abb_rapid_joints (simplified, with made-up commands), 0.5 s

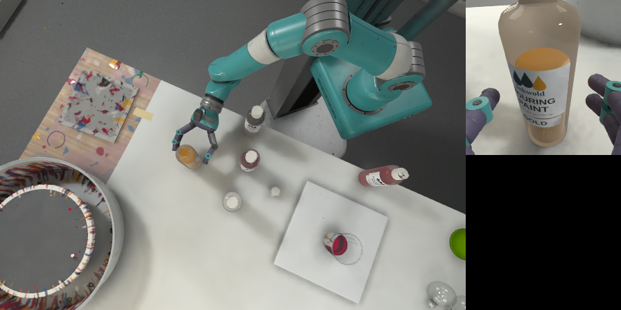R joints 109 51 90 -59 -73 151, 69 -573 935, 69 -68 -26, -71 -71 -1, 74, tips 0 -45 122, 10 43 124, -10 43 124. Torso joints 504. Camera 215 -517 1611, -15 7 -99, 35 94 1
MoveAbsJ [109.3,51.2,89.7,-59.1,-73.5,150.9], v10, fine, tool0;
g_MoveTo 73.6;
Set_thumb [0.0,-44.6,122.3];
Set_index [9.7,43.4,123.6];
Set_middle [-9.7,43.3,123.6];
Set_torso [503.9];

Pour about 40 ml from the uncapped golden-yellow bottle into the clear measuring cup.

MoveAbsJ [107.5,52.7,87.7,-58.1,-71.7,150.4], v40, fine, tool0;
g_MoveTo 71.5;
Set_thumb [0.0,-40.1,122.3];
Set_index [9.7,40.0,123.5];
Set_middle [-9.7,40.0,123.5];
